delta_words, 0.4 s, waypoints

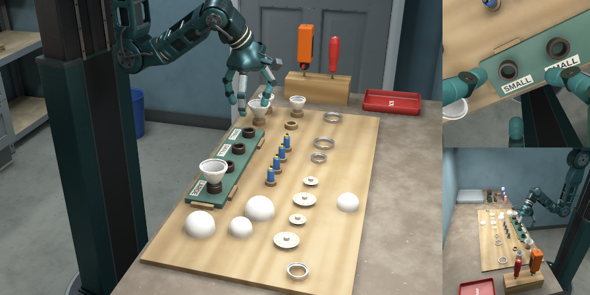R 49 520 1205, 0 100 -1, -96 -1 -28, 71, tips 0 -44 152, 38 22 152, -38 22 152. Base. Camera 642, -1 47 88, 100 3 0

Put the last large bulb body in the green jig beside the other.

R right 36 down 15 away 105 tipaway 1 ccw 21 open 1t500500500i500500500m500500500 B500500500
